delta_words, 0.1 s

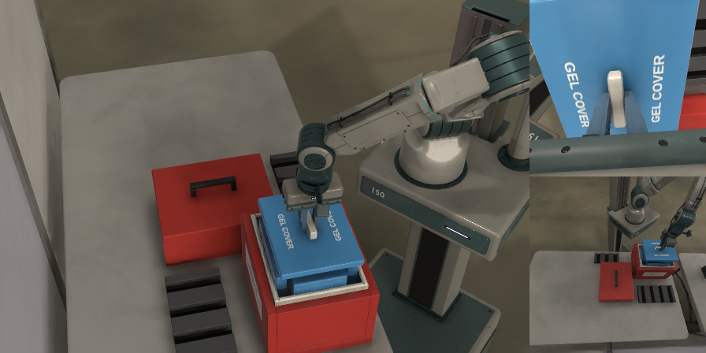R 84 1113 994, -2 100 7, -98 -1 -22, 16. Base. Camera 1391, 0 70 71, 100 1 0

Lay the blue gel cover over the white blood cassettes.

R up 2 close 16 B500500500
